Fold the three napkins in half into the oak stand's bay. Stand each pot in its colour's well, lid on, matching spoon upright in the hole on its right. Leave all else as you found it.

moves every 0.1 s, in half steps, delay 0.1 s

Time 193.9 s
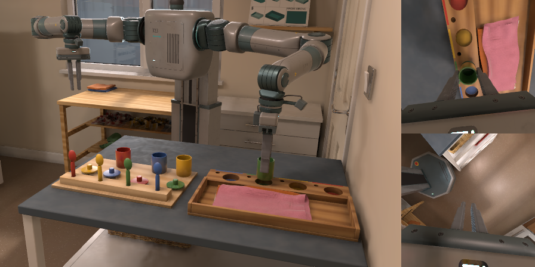C518 R368583651500600500411500454016e314522716 L552610512500600500476500403049e599527581

hold
L498500504
L497504504
L497510504
L497514504
L498516502
L500520502
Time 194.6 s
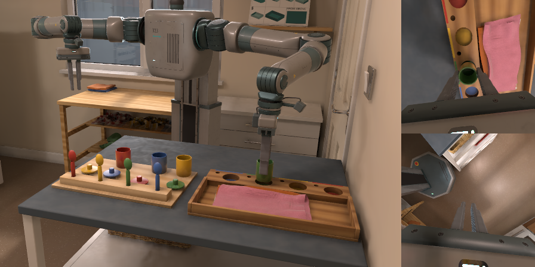C518 R368583651500600500411500454016e314522716 L552612512500600500476500403049e599527581

L500520502
L500522504
L498518504
L498516502
hold
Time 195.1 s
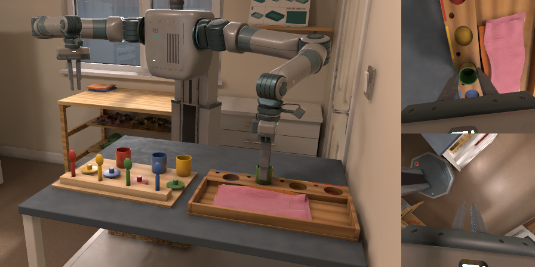C518 R368583651500600500411500454016e314522716 L552616512500600500476500403049e599528580

hold
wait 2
L500498504
L500500504500500500525
hold
hold
